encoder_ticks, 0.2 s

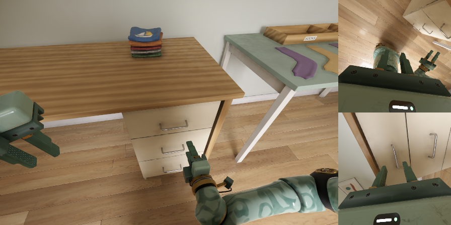R joints 55 40 -94 127 -10 -110 40, 504 -132 696, 98 0 -22, -22 0 -98, 44. L joints 120 57 -73 134 149 -121 -39, 424 201 910, 8 -9 -99, 34 -93 11, 30. Torso joints 125. Base. Head -10 45. Camera 253 -14 1156, 70 -12 -71, -17 -99 0
2679,2500,976,3493,1938,799,2501,44,3411,2699,1213,3575,3742,675,1606,30,125,0,0,2048,1936,2561

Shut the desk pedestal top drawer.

2643,2520,969,3545,1915,757,2501,44,3414,2699,1214,3575,3745,673,1607,30,124,0,0,2048,1937,2560
